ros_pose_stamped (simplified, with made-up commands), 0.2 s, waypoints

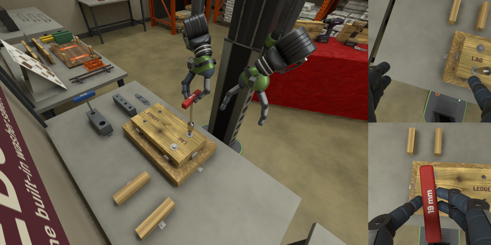R 457 106 1136, 45 6 -89, 15 -99 1, 17, tips 0 -17 145, 12 17 147, -12 18 147. L 399 283 1135, 39 13 -91, 19 -98 -6, 120, tips 0 69 146, 12 -68 147, -12 -68 147. Base. Camera 834 429 1525, -49 -47 -73, -71 71 2
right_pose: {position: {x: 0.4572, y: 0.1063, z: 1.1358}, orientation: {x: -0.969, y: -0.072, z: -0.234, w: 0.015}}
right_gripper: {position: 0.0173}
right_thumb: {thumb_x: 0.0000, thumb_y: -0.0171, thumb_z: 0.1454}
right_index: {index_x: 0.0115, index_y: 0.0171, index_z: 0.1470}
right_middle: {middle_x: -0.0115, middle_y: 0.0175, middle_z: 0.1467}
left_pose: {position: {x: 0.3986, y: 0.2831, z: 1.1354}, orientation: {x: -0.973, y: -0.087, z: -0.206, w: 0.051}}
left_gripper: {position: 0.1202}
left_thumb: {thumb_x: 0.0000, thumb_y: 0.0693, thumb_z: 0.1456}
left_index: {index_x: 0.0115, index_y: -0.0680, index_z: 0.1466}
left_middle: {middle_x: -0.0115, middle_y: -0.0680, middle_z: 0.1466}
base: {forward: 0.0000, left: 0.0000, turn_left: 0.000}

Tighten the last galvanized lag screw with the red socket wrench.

right_pose: {position: {x: 0.4564, y: 0.1049, z: 1.1259}, orientation: {x: -0.970, y: -0.060, z: -0.234, w: 0.011}}
right_gripper: {position: 0.0022}
right_thumb: {thumb_x: 0.0000, thumb_y: -0.0063, thumb_z: 0.1411}
right_index: {index_x: 0.0115, index_y: 0.0082, index_z: 0.1442}
right_middle: {middle_x: -0.0115, middle_y: 0.0098, middle_z: 0.1441}
left_pose: {position: {x: 0.3983, y: 0.2830, z: 1.1355}, orientation: {x: -0.973, y: -0.087, z: -0.206, w: 0.051}}
left_gripper: {position: 0.1206}
left_thumb: {thumb_x: 0.0000, thumb_y: 0.0698, thumb_z: 0.1449}
left_index: {index_x: 0.0115, index_y: -0.0677, index_z: 0.1468}
left_middle: {middle_x: -0.0115, middle_y: -0.0676, middle_z: 0.1468}
